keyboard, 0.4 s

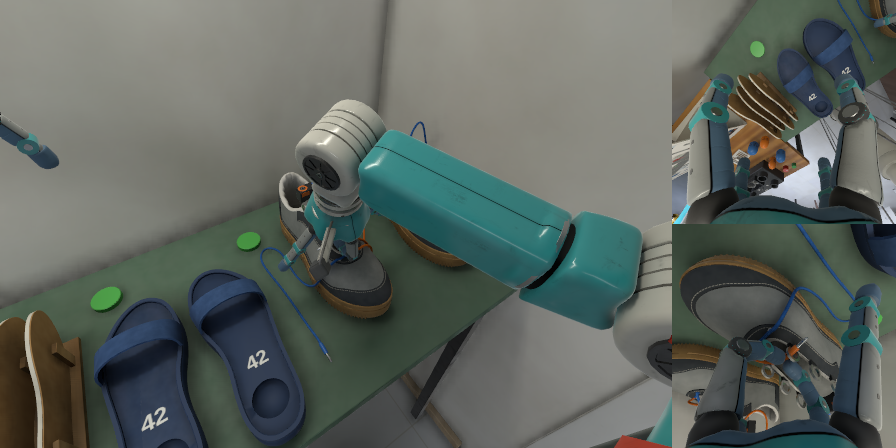R -1 366 339, -3 95 32, -52 -29 80, 2, tips 0 -8 111, 89 0 115, 0 8 111, -91 0 113. L -309 151 193, 0 100 0, 81 0 59, 126, tips 0 73 123, 73 0 123, 0 -73 123, -73 0 123. Base. Head -36 44. Camera 463, 0 70 71, 100 0 0

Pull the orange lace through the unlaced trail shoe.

R> z11 thumb 0 -2 0 index 1 0 -1 middle 0 2 0 ring -1 0 -1
